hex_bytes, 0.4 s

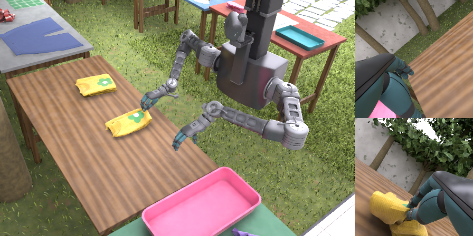R -112 1256 1599, -49 77 -40, -60 -63 -49, 0, tips 16 42 124, 22 55 127, 2 49 125, -13 47 122. L 105 1113 1170, -15 99 -8, 88 17 44, 96, tips 15 10 124, 21 -104 124, 4 -105 125, -13 -105 121. Base. Camera 1335, 4 63 77, 100 -6 0

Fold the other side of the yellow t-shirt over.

80C77682A7907EC80FFFF800800800800800800800800800800800800800800800800800800000800800800800800800800800800800800800800800800
